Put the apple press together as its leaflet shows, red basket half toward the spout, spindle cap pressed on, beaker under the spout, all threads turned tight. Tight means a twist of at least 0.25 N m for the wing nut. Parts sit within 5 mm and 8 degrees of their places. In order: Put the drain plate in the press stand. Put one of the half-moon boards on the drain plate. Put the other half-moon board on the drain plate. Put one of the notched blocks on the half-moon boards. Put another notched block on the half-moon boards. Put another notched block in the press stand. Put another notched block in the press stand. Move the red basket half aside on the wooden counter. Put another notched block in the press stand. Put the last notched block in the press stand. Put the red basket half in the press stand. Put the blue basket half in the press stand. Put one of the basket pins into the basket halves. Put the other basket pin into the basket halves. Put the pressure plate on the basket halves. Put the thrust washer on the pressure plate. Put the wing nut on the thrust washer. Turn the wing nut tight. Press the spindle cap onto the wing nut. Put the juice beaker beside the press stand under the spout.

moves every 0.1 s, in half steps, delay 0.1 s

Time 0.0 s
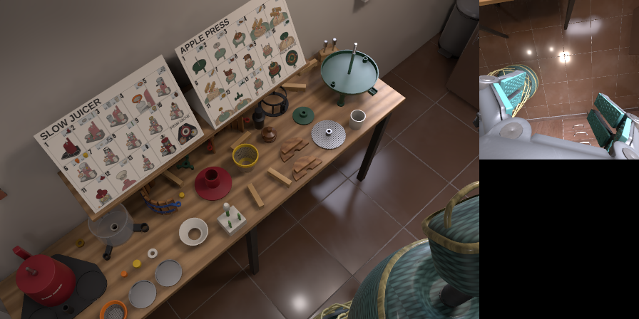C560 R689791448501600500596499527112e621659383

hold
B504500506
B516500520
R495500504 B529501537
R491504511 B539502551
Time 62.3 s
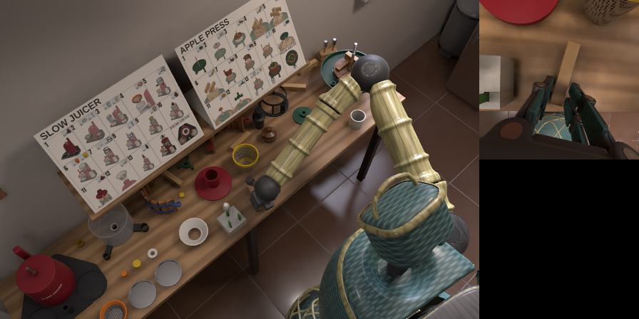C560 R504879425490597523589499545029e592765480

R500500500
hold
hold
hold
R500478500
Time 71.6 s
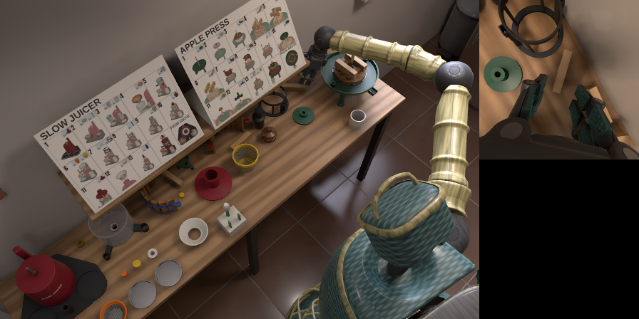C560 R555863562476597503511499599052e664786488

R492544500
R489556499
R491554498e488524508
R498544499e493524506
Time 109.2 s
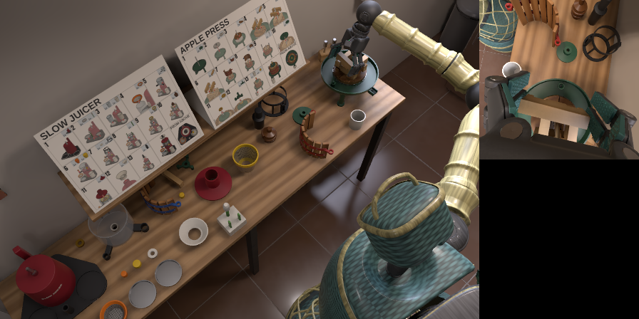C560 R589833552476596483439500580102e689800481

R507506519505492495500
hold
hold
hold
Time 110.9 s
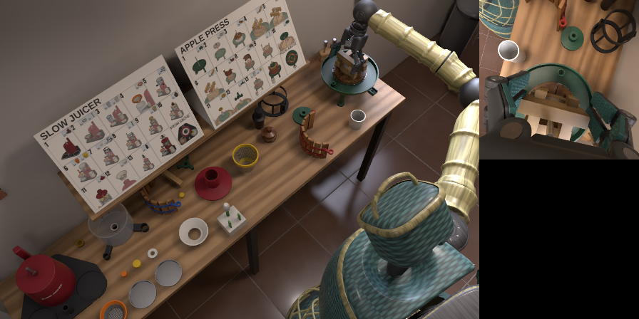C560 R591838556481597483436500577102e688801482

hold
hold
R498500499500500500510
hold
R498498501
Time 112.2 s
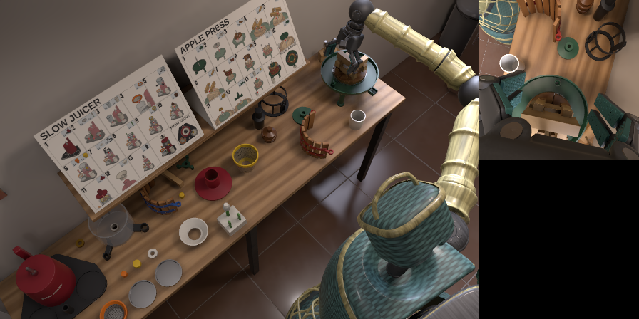C560 R582832548477596482440501580100e687799482

R429520422489544520463e535520484
R426520421489544522500e538516481
R427522423491542521500e536518482
R427520424494542522500e527522486
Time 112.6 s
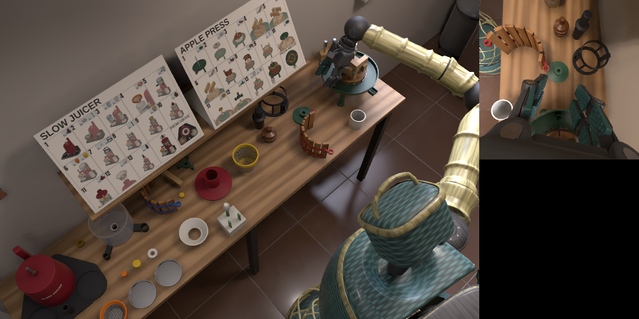C560 R567836532459590486468500595052e694803478

R424520426495540520500
R420518427497536519500
R416516430498530515500
R416514434499526513500e473504516
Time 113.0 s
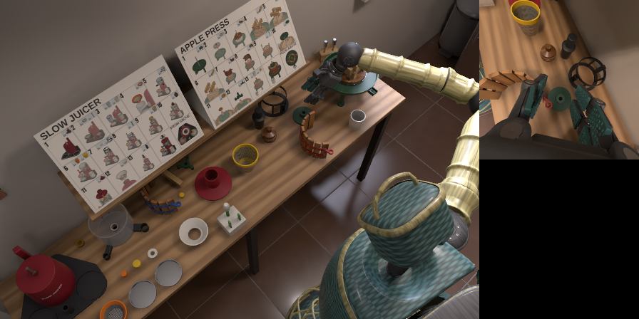C560 R550841516445583498497500600052e695804478

R412514437500522508500e456506522
R409514440500520506500e443500528
R407512442499516504500e429498530
R406504445501514502500e420488532
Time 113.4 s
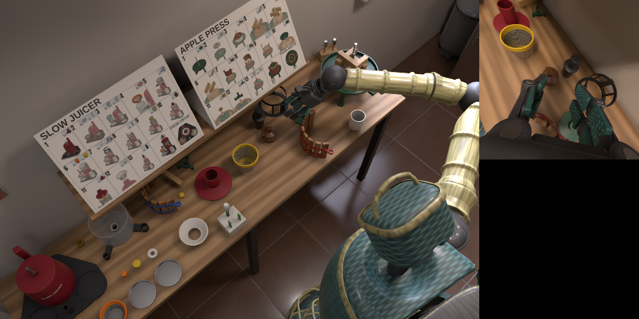C560 R531844503441580508513501599052e683804484

R408510444500514500500e413496532
R406506445500512500500e407490530
R408514444500512500500e404496526
R409510446501512502500e398498522
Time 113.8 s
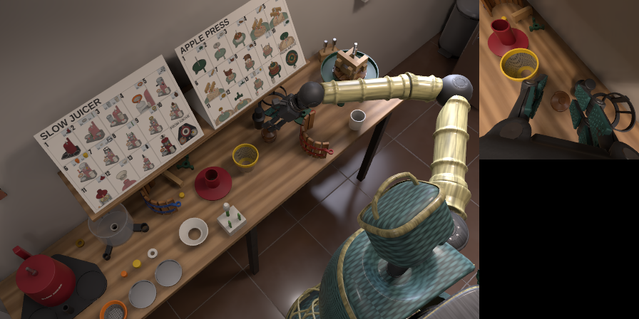C560 R510846491442580513523500597052e662803491

R409510446501512502500e395500518
R408510444500512500500e394496515
R408508444500514500500e389498510
R409510446500514500500e387498504
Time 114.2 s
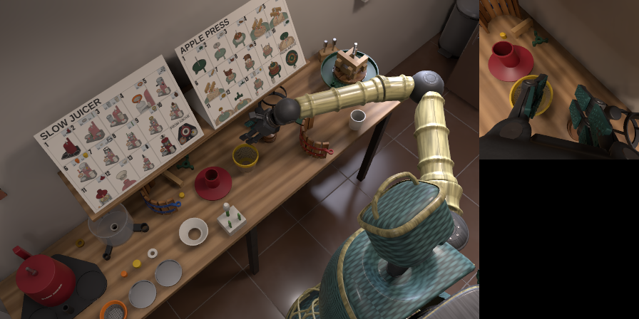C560 R490848479443580519532501595052e638802494

R409508446500512500500e385496498
R408510444502512499500e386502494
R409510446502514501500e382502487
R409514446501514502500e385506482
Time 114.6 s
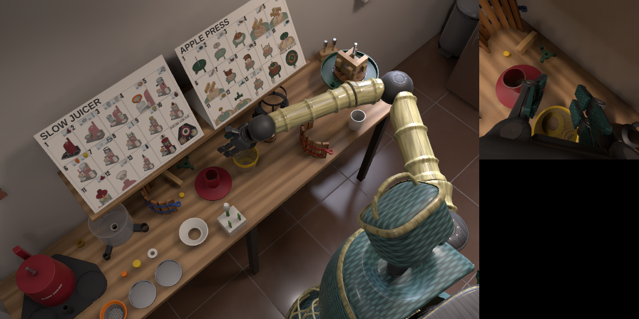C560 R470850467446580525542500591052e612802493

R409518448500512500500e388510477
R410522450500512500500e388510471
R412530452500514500500e391514466
R413532453501514502500e396516462
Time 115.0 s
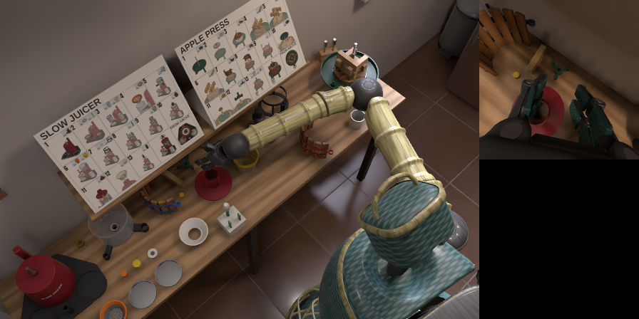C560 R450855456449580530551500586052e587804487

R416536457501512502500e402518459
R423538463500512500500
R441530473500510500500e430520465
R460522482502506499500e454518475
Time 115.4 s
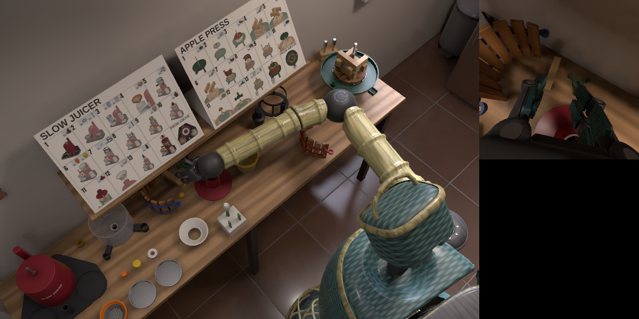C560 R432863447452581534559501581052e568808478

R481512491
R495504497501502502500
hold
hold
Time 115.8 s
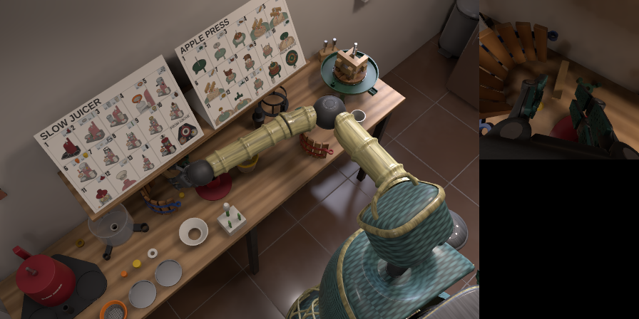C560 R428865445452580536561500579052e565809476

hold
hold
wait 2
R501502502
hold
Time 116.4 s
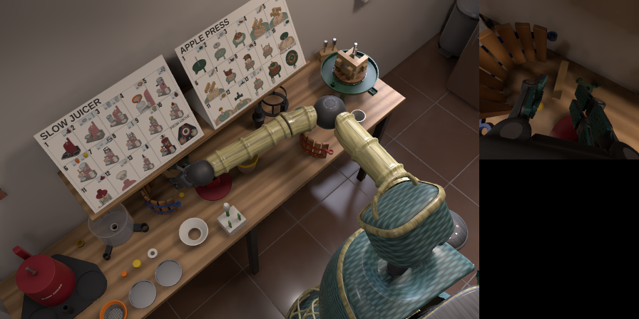C560 R428865446452580536561500579052e565809476

R500500500
hold
R498506501500500500478
R491522507
R484538511502500499500
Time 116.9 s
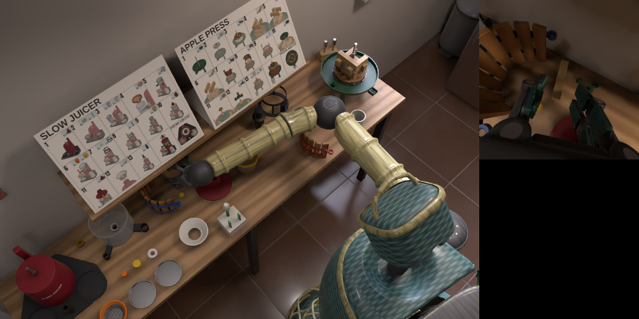C560 R427868447452580536561500579031e565810476

R482544511e490526492
R486542510502502499500e490526492
R491534507e492522494
R495524504
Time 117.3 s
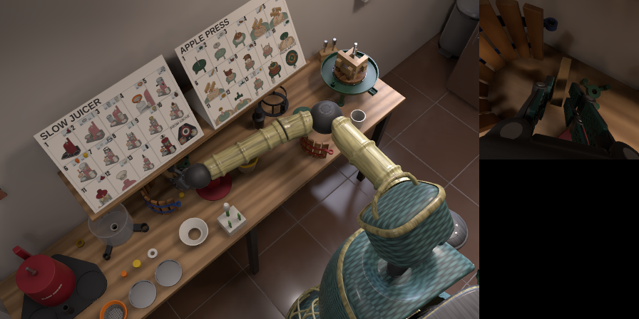C560 R424877449453580538562499579030e562816474

hold
R500502500
R500498500500500500477
hold
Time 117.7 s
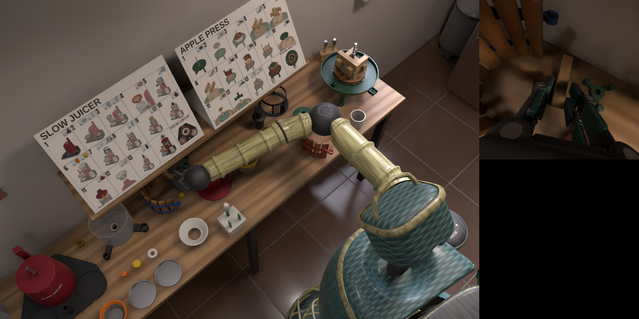C560 R424877449453580538562499579024e562816474

hold
R500500500
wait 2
R508476498
R518452497500502500500e512474513
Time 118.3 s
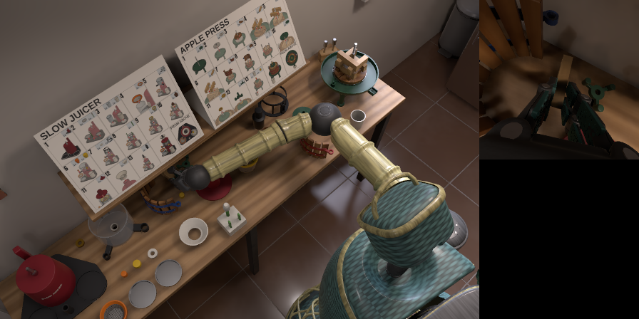C560 R424877449453580538562499579019e562815474

R539432506500510500500
R557426518500516500500
R570424527500518500500e554456529
R579428530500518500500e558468530
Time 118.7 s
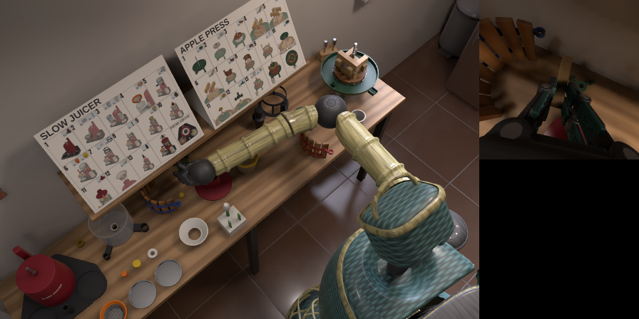C560 R434862451455579541568500574019e571806479

R585438537500514500500e567468531
R590448540502510499500e580466534
R597468542e588482534
R598478548499504498500e601486535
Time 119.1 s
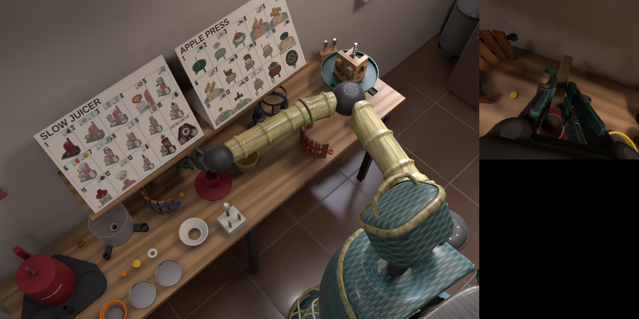C560 R453850459459579546574500567019e588800487

R599482550e606488531
R598482548e604490525
R598480548e610488522
R600482547e612492517
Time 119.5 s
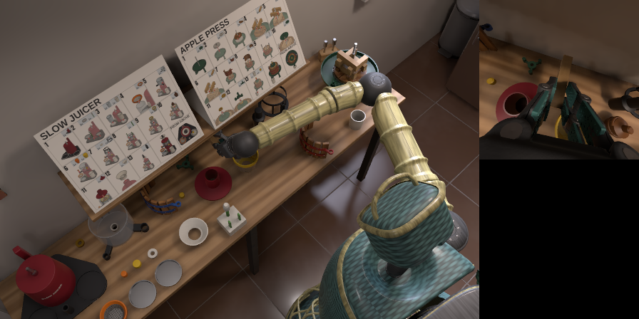C560 R474845469459579546575500566019e612798492

R600484547e611498511
R598484548e614494506
R598482548e612496500
R600482547e617496495
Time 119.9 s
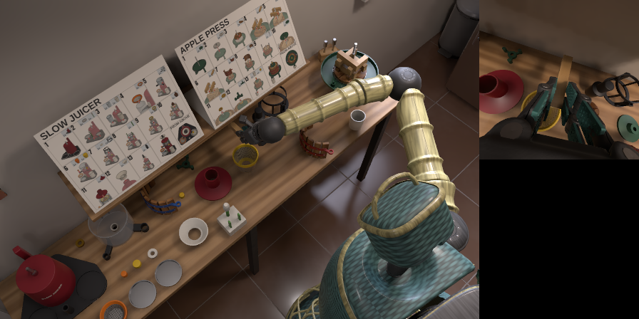C560 R496842480460579546575500566019e637797494

R598482548500502500500e613498490
R598482548e612500484
R598482548e610500478
R598482548e613504473
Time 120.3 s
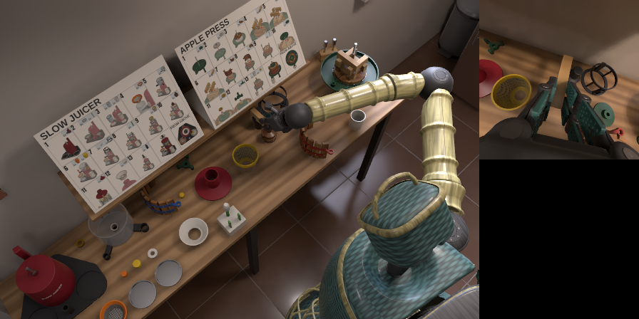C560 R521837492460579546575500566019e662797490

R598482546e607506468
R598482546e604504463
R598480546e605504459
R598480546e597504455
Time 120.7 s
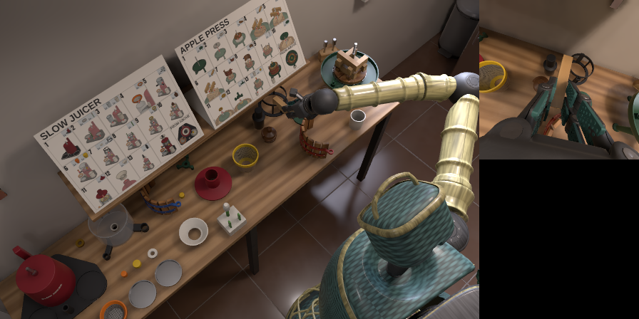C560 R540834501460579546575500566019e686798482

R598482548e594508451
R596482548e588508449
R596480546500502500500e583508448
R598480546e578508445
